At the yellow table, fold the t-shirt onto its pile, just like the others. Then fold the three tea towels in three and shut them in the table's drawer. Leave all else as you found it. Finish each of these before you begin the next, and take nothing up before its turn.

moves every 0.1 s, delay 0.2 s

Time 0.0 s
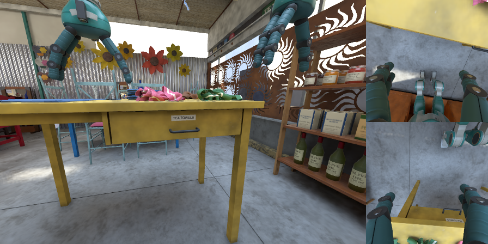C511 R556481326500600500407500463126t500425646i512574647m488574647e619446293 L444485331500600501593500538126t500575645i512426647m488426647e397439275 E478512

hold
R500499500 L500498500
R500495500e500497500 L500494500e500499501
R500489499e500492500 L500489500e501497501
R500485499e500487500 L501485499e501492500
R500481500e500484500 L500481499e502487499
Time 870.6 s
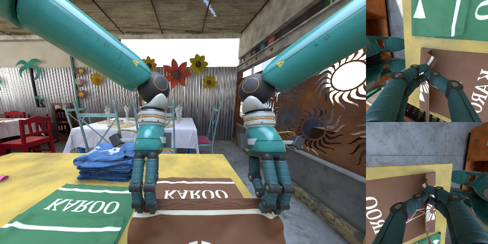C510 R541549304500592462500462408000t500496646i512505647m488504646e585454282 L482548304500592462500538592000t500503646i512495647m488495648e431457286 E500510

R500513512496500500500 L500513512497500500500
R500514511497500500500 L500514511497500500500
R500514510497500500500 L500515510496500500500
R500515509497500500500 L500516510497500500500
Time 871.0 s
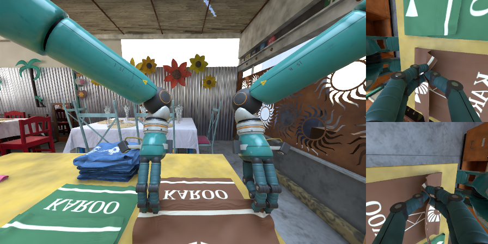C510 R541555309500590456500456410000t500496646i512505647m488504646e580463285 L482553309500590457500543590000t500503646i512495647m488495648e435466288 E500510

R500516508497500500500 L500517509497500500500
R500516507497500500500 L500516507497500500500
R500514506498500500500 L500514505
R500511504498500500500 L500512504499500501500
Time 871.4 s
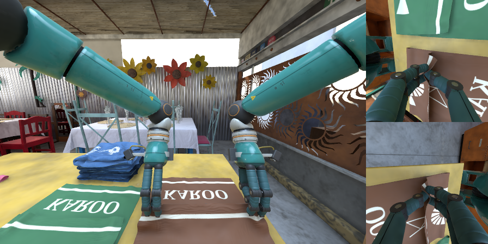C510 R541562313500588452500452412000t500496646i512505647m488504646e575471287 L482560313500588452500548588000t500503646i512495647m488495648e441476289 E500510

R500508503 L500509503499500501500
R500506502 L500507502499500500500
R500503501
hold
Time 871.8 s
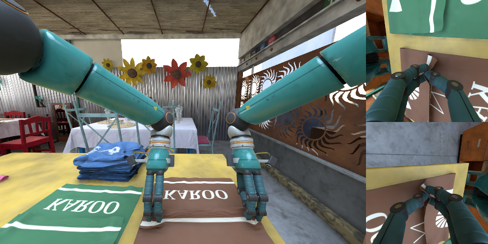C510 R541566314500587450500450413000t500496646i512505647m488504646e573476287 L482564314500587450500550587000t500503646i512495647m488495648e444481288 E500510

hold
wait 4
R501500500
hold
hold
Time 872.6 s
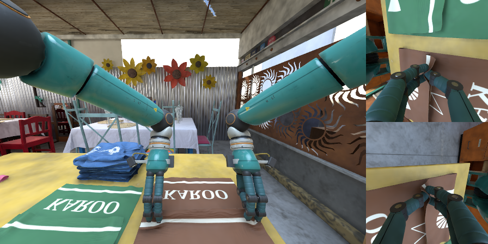C510 R541566314500587451500451413000t500496646i512505647m488504646e573476288 L482564314500587450500550587000t500503646i512495647m488495648e444481288 E500510

R500500500
hold
R500500501 L500501501
R500501502 L500501502
R500502503 L500502502
R500502503 L500501503
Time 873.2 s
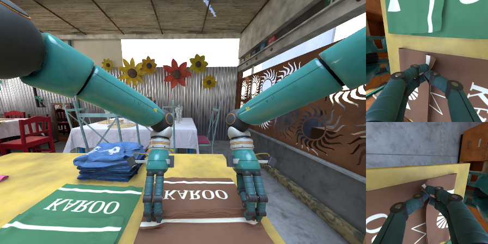C510 R541566315500587450500450413000t500496646i512505647m488504646e572477288 L482565315500587450500550587000t500503646i512495647m488495648e444482288 E500510

R500501503 L500501503
R500501503 L500501503
L500502502
R500501501
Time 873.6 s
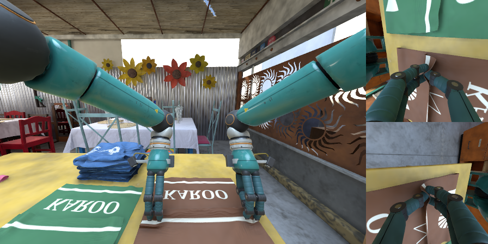C510 R541566316500587451500451413000t500496646i512505647m488504646e571478288 L482565316500587450500550587000t500503646i512495647m488495648e446483288 E500510

hold
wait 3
Rt500523486i500481490m500485492 Lt500478486i500517491m500520489
Rt500508493i500494495m500497496 Lt500493494i500505496m500507495
R500500501501500500500t500491499i500509499m500510500 L500500501501500500500t500511499i500491499m500491498
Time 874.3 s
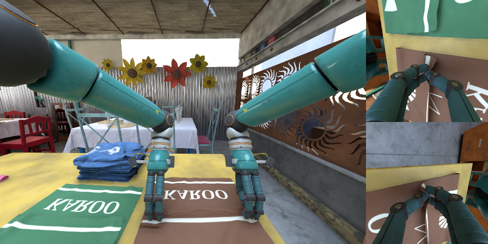C510 R541567316500587450500450413000t500496646i512505647m488504646e571478288 L482566316500587450500550587000t500503646i512495647m488495648e446484288 E500510

R500499501502500500500t500484500i500514500m500515501 L500499501502500500500t500517500i500486500m500486499
R500499501503500500500t500483501i500515500m500516502 L500499501503500500500t500518501i500486501m500485500
R500499501503500500500t500490501i500509500m500509501 L500499501503500500500t500510501i500491501m500491500
R500499501503500499500t500497500i500503500m500503500 L500499501502500500500t500503500i500497500m500497500
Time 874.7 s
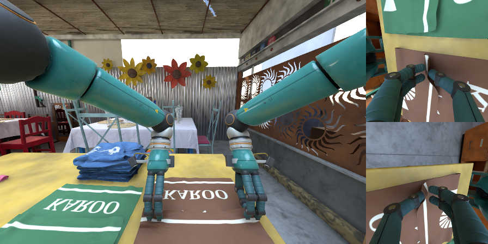C510 R541567317500588453500453412021t500480645i512518646m488518647e572477288 L482565317500588453500547588021t500520645i512482646m488482646e445482288 E500510

Rt500501500 L500500501502500500500
R500500501501500500500t500501500 L500500501502500500500t500499500
hold
R500500500501500500500
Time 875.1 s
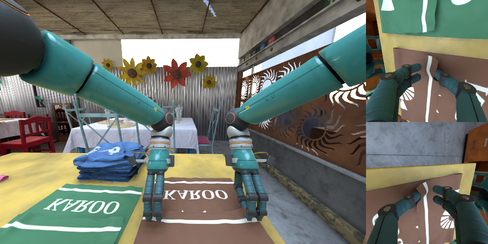C510 R541566317500590456500456410022t500480645i512519646m488519646e573475288 L482565317500590456500544590023t500521645i512481646m488481646e444480288 E500510

hold
hold
R500500502502500500500 L500500502503500500500
R500500503505500500500 L500500503505500500500
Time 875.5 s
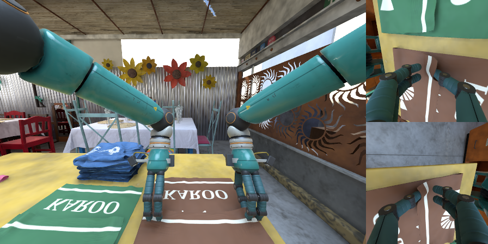C510 R541566317500590457500457410022t500480645i512519646m488519646e573475287 L482565317500590456500544590023t500520645i512481646m488481646e444480288 E500510

R500500505507500500500 L500500505507500500500
R500500507510500500500 L500501507510500500500
R500501510513500500500 L499501510513500500500e493481500
R500501512514500500500 L500501512514500500500e494480500
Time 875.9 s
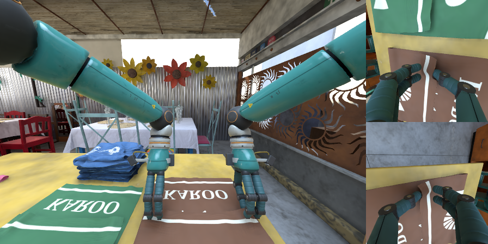C510 R541567320500595468500468405022t500480645i512519646m488519646e575471287 L482566320500595468500532595023t500520645i512481646m488481646e441476289 E500510

R500501513514500500500 L500501512514500500500e495483500
R500503512513500500500 L500502512513500499500e496486499
R499499514513500501500 L500499514513500499500e498486498
R499498513511500501500 L500498513511500500500e500489499
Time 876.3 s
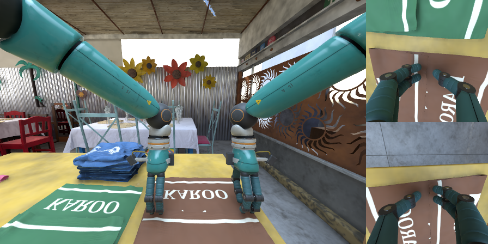C510 R541567325501599486500486401022t500480645i512519646m488519646e578466286 L482566325500599486500514599023t500520645i512481646m488481646e439468288 E500510

R500494511508500500500 L500495511508500500500
R500489509505500500500 L500490510505500500500
R500486505503500500500 L500487505503500500500
R500486500 L500487500
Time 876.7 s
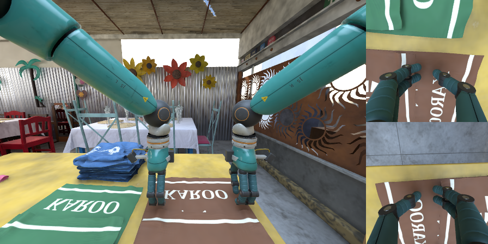C510 R541564331500600499500499400022t500480645i512519646m488519646e579461285 L482563331500600499500501600023t500520645i512481646m488481646e438463288 E500510

R500486497 L500486497
R500486495 L500486495
R500488492e502485496 L500488492
R501489490 L500489490
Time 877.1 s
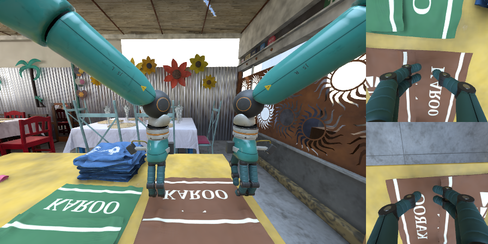C510 R541558329500600500500500400022t500480645i512519646m488519646e580457284 L482557329500600500500500600023t500520645i512481646m488481646e437458287 E500510

R500489489 L500490489
R500491488 L500491489
R500494489 L500493490
R500495491 L499494491
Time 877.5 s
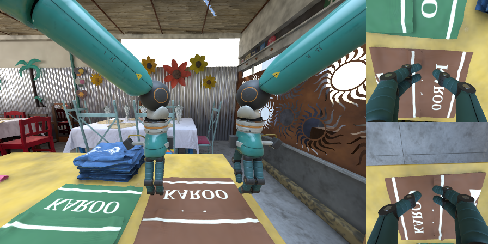C510 R541554325500600500500500400022t500480645i512519646m488519646e582451282 L482553325500600500500500600023t500520645i512481646m488481646e435453286 E500510

R500496494 L499496493
R500497496 L500498495
L501499498
hold
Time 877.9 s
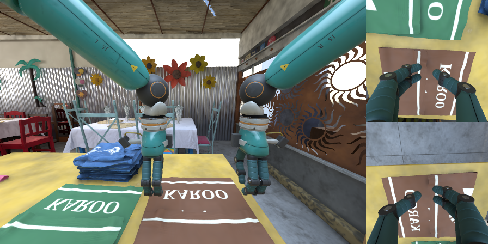C510 R541553322500600500500500400022t500480645i512519646m488519646e583448281 L482552322500600500500500600023t500520645i512481646m488481646e434450285 E500510

hold
L500500500
hold
B494503500
B485509500
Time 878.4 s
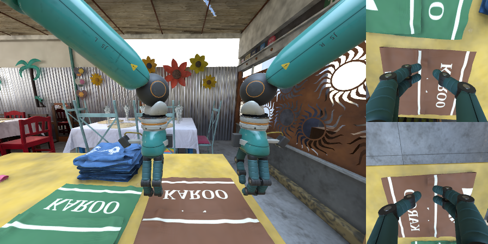C510 R541552322500600500500500400022t500480645i512519646m488519646e583448281 L482551322500600500500500600023t500520645i512481646m488481646e434450285 E500510

B474515500
L498498496501500500500 B464519500
B455524500
B449527500
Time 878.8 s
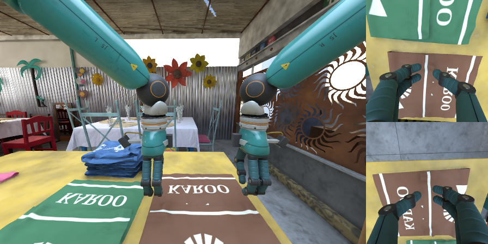C510 R541552322500600499500499400022t500480645i512519646m488519646e585448283 L482552322500600500500500600023t500520645i512481646m488481646e436450287 E500510

B445530500
B444530500
B443530500
B446529501
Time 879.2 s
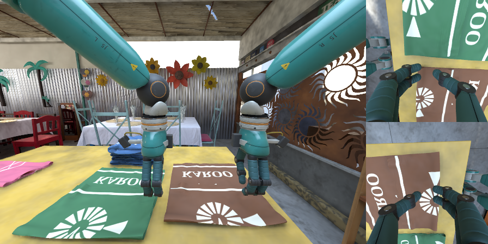C510 R541552322500600500500500400022t500480645i512519646m488519646e583448281 L482551322500600500500500600023t500520645i512481646m488481646e434450285 E500510

B451527501
B457523500
B466518500
R501501501 L501500502 B476513500
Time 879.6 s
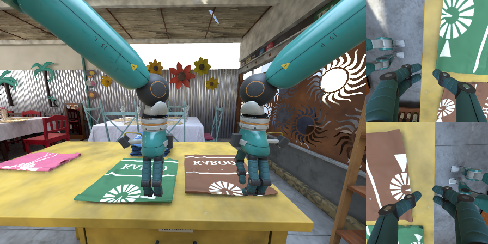C509 R541552322500600500500500400022t500480645i512519646m488519646e584448281 L482551322500600500500500600023t500520645i512481646m488481646e435450285 E500510

B487507500
hold
hold
hold
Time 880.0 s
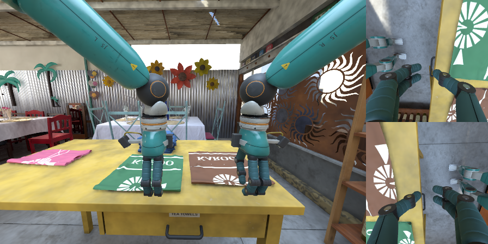C510 R541552322500600500500500400022t500480645i512519646m488519646e583448281 L482551322500600500500500600023t500520645i512481646m488481646e434450285 E500510

hold
hold
hold
hold
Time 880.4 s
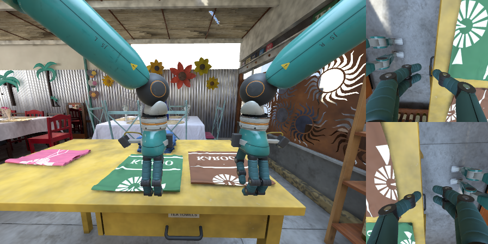C510 R541552322500600500500500400022t500480645i512519646m488519646e583448281 L482551322500600500500500600023t500520645i512481646m488481646e434450285 E500510

hold
hold
hold
E500507
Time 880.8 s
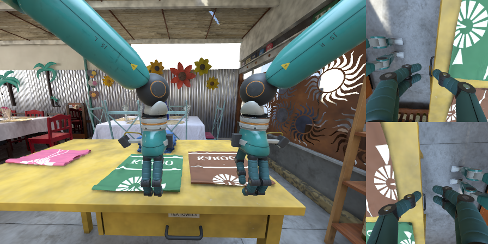C510 R541552322500600500500500400022t500480645i512519646m488519646e583448281 L482551322500600500500500600023t500520645i512481646m488481646e434450285 E500510

E500529
E500560
E500586
E500595
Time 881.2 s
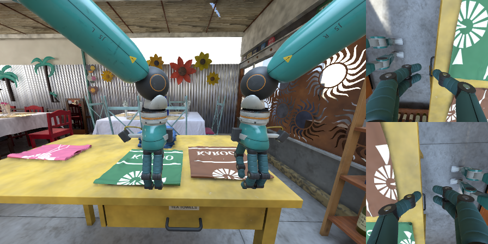C518 R541549322500600500500500400022t500480645i512519646m488519646e583445281 L482548322500600500500500600023t500520645i512481646m488481646e434446285 E500518

E500581
E500552
hold
hold
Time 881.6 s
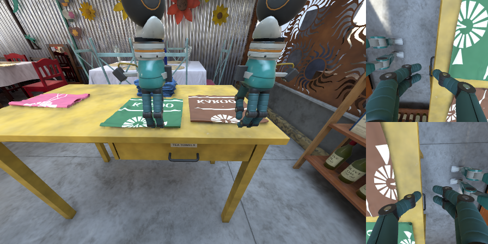C536 R541543323500600500500500400022t500480645i512519646m488519646e583438282 L482541324500600500500500600023t500520645i512481646m488481646e434440287 E500536

hold
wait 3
B499500500
B489500500
B475500500
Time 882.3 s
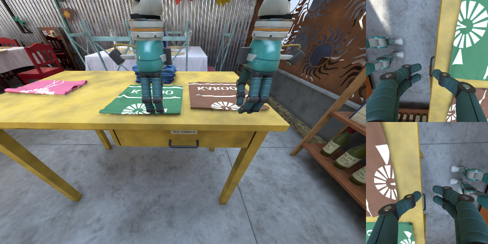C538 R541542324500600500500500400022t500480645i512519646m488519646e583438282 L482541324500600500500500600023t500520645i512481646m488481646e434439287 E500538

B466500499
B467500499
B478500500
hold
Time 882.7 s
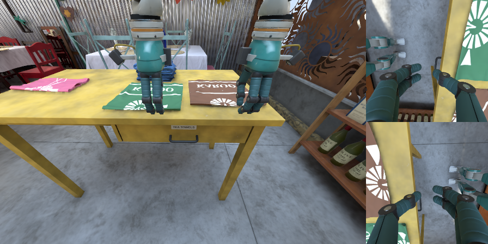C538 R541542324500600500500500400022t500480645i512519646m488519646e583438281 L482541324500600500500500600023t500520645i512481646m488481646e434439286 E500538

hold
hold
hold
hold
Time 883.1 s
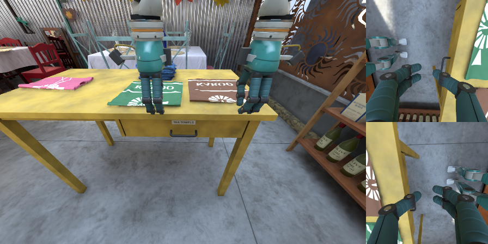C538 R541542324500600499500499400022t500480645i512519646m488519646e583438282 L482541324500600500500500600022t500520645i512481646m488481646e434439286 E500538

hold
hold
hold
hold
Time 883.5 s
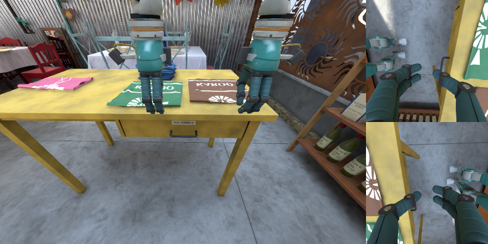C538 R541542324500600500500500400022t500480645i512519646m488519646e583438282 L482541324500600500500500600022t500520645i512481646m488481646e434439287 E500538

hold
R497503498502500500500t500496500i500504500m500504500 L498500500
R494507497505500500500 L495500500
R490510496507500500500m500503500 L491499499501500500500
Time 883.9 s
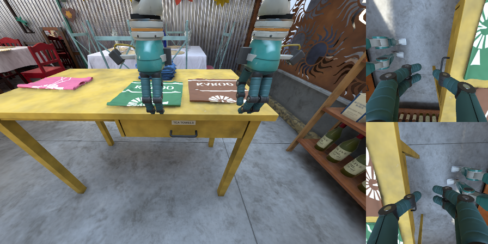C538 R541542324500600500500500400023t500480645i512519646m488520646e583438282 L482541324500600500500500600022t500520645i512481646m488481646e434439287 E500538

R487513494509500500500e489498503 L489498499
R483517493512500500500e489504505 L485498499502500500500
R480521492515500500500e490511507 L483499499502500500500
R479523492516500500500e493520508 L481498499502500500500
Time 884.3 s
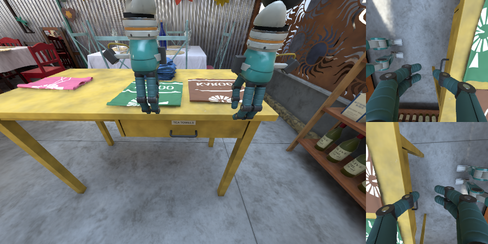C538 R536548322500599515500515401030t500476646i512523646m488523647e579437284 L477540323500600502500498600022t500520645i512481646m488481646e430437286 E500538

R479523493516501500500e492527509 L481498499502500500500
R480523495516501500500 L480497499502500500500
R479524495516500501500 L480498499502500500500
R479524496516500501500 L480499499502500500500
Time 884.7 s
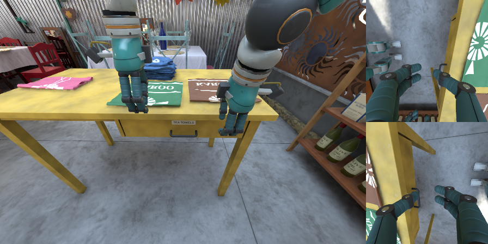C538 R527558319501593538500538407030t500476646i512523646m488523647e574448288 L469539323500600505500495600022t500520645i512481646m488481646e424434284 E500538

R480525496517501500500 L479499499
R479526496517501500500e476543504 L479498499502500500500e481498493
R478526497516500501500e473542501 L479498499502500500500e478501493
R479527499515500500500e473543498 L479498499502500500500e479501493
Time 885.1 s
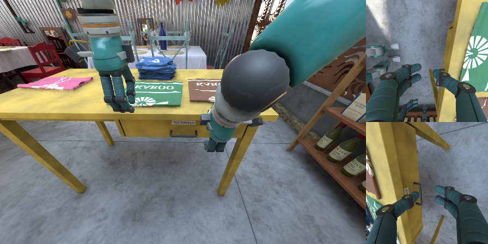C538 R519568318501583556500556417030t500476646i512523646m488523647e566466290 L461539323500600507500493600022t500520645i512481646m488481646e417432281 E500538

R479529500515500500500e472545494 L479499499502500500500e478503492
R480527502516500500500e472544490 L478498499502500500500e476504491
R482527503516500500500e463537488 L477498499502500501500e478503490
R486527504515500500500e454528486 L476500499502500501500
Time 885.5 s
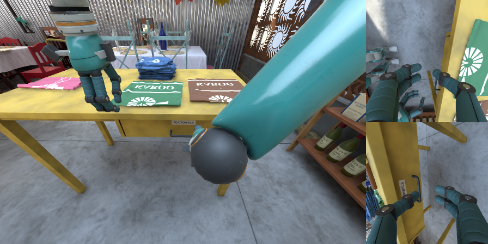C538 R508580319500565576500576435030t500476646i512523646m488523647e554485288 L451538323501599511500489599022t500520645i512481646m488481646e407433277 E500538

R489522509515500500500e455523483 L477500499503500500500e479503489
R492518518514501500500e466524481 L477499500e476506487
R494517524512501500500e477525481 L477501499502500500500
R495512525509500500500e485521484 L481500500502499500500
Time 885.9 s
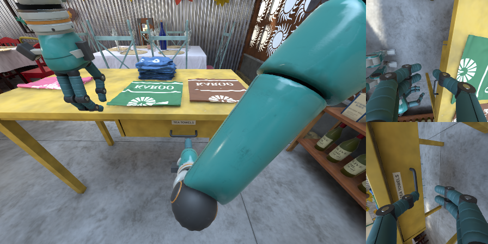C538 R503590324500546589500589454030t500476646i512523646m488523647e536497281 L440537322500599515500485599022t500520645i512481646m488481646e397435272 E500538

R496508522507500500500e491516488 L487500500
R498505516505500500500e494512491 L491500500501500500500
R499504510 L493501500
R499500507501500500500
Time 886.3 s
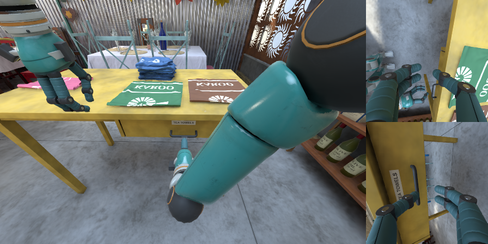C538 R500593333500535594500594465030t500476646i512523646m488523647e531505275 L434538322500599517500483599022t500520645i512481646m488481646e393436269 E500538

hold
hold
hold
hold
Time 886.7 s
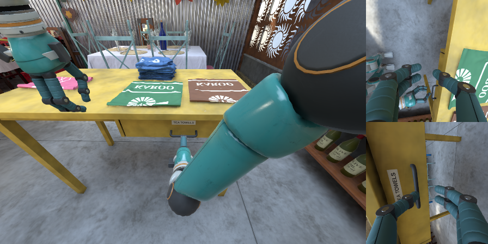C538 R500593335500534594500594466030t500476646i512523646m488523647e531505274 L433538322500598517500483598022t500520645i512481646m488481646e392435269 E500538

R500498501
R500496501
R501493502
R501492503
R501491506
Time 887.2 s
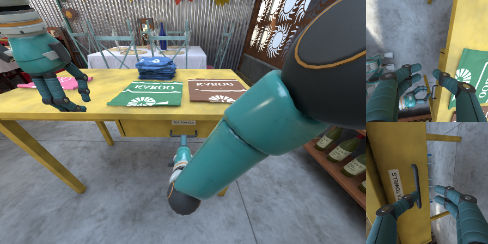C538 R500592335500535594500594465030t500476646i512523646m488523647e531504275 L433538322500598517500483598022t500520645i512481646m488481646e392435269 E500538

R501492507499500500500
R500494509
R500497510
R500501510
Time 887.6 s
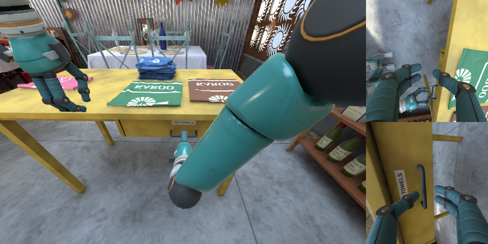C538 R501588338500535594500594465030t500476646i512523646m488523647e532500277 L433538322500598517500483598022t500520645i512481646m488481646e392435269 E500538

R501502511
R500504509
R500504508
R499504506
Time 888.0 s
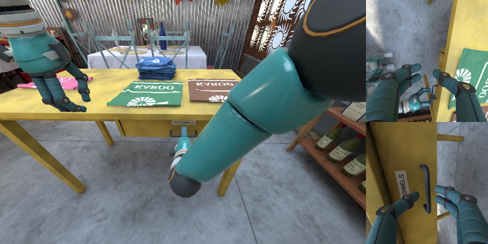C538 R501589342500535594500594465030t500476646i512523646m488523647e532502277 L433538322500598517500483598022t500520645i512481646m488481646e392435269 E500538

R500503505
R500502502
hold
hold
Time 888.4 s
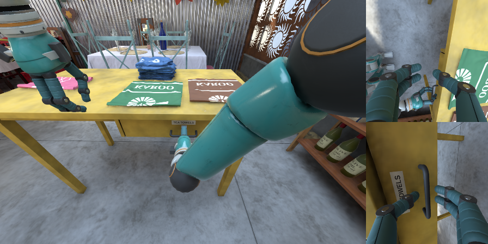C538 R501591344500535594500594465030t500476646i512523646m488523647e532504276 L433538322500598517500483598022t500520645i512481646m488481646e392435269 E500538

hold
Rt500505500i500495500m500495500
hold
R500500499t500505500i500495500m500495500
Rt500505500i500495500m500495500
Rt500505500i500495500m500495500
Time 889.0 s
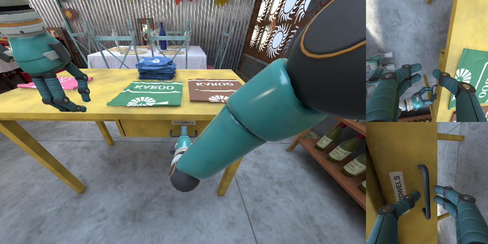C538 R501591344500535594500594465021t500481645i512519646m488519647e532504276 L433538322500598517500483598022t500520645i512481646m488481646e392435269 E500538

Rt500505500i500495500m500495500
Rt500505500i500495500m500495500
Rt500505500i500495500m500495500
Rt500505500i500495500m500495500
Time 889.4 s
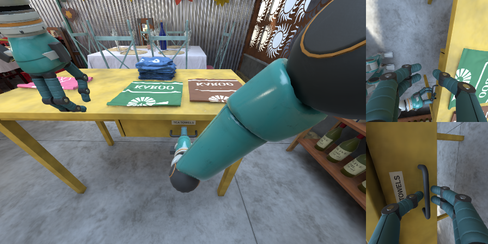C538 R501591344500535594500594465011t500486645i512514647m488514647e532504276 L433538322500598517500483598022t500520645i512481646m488481646e392435269 E500538

Rt500505500i500495500m500495500
Rt500500499i500495500m500495500
Rt500501500i500499500m500499500
Rt500511495i500494497m500493497
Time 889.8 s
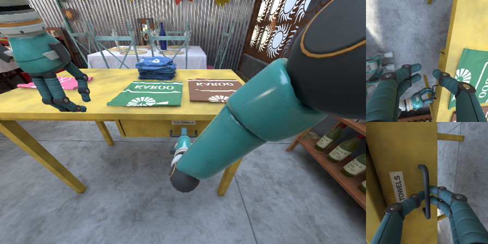C538 R501591344500535594500594465001t500490646i512508647m488508647e532504276 L433538322500598517500483598022t500520645i512481646m488481646e392435269 E500538

R500500498499500500500t500520490i500487493m500487493
R500500495t500525485i500483490m500482490
R500500490t500523486i500483491
R500500485499500500500t500522487i500483491m500482491
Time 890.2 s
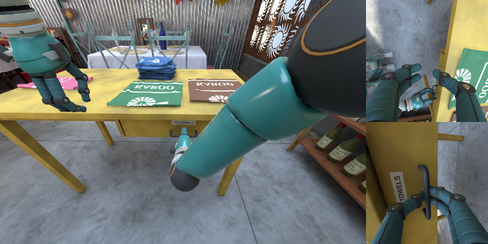C538 R501590344500536593500593464000t500494644i512506646m488506646e533503276 L433538322500599517500483599022t500520645i512481646m488481646e392435268 E500538

R500500480498500500500
R500500477498500500500
R500500475497500500500
R500500474497500500500
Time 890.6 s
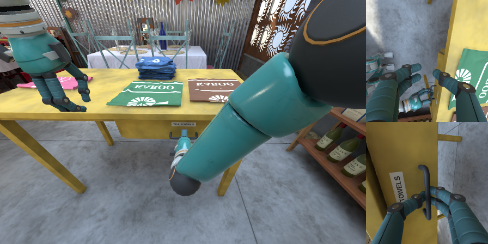C538 R501590339500537593500593463000t500494644i512506646m488506646e533501277 L433538322500599517500483599022t500520645i512481646m488481646e392435268 E500538

R500500473496500500500
R500500473495500500500
R500500472495500500500
R500500472494500500500
